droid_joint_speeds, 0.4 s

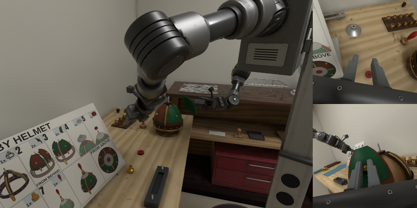R joints 38 29 -120 89 59 22 -124, 393 -20 189, 40 89 21, 92 -38 -11, 12. L joints 44 75 -88 119 -2 -37 -96, 475 401 186, 69 -12 -72, -17 -99 0, 29. Torso joints 915. Base. Camera -80 914 524, 59 -74 -33, -78 -63 1

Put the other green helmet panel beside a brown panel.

[-0.09, -0.13, 0.11, -0.31, 0.04, 0.17, 0.14, 1.00, 0.00, 0.00, 0.00, 0.00, 0.00, 0.00, 0.00, 0.74, 0.000, 0.000, 0.000, 0.000]
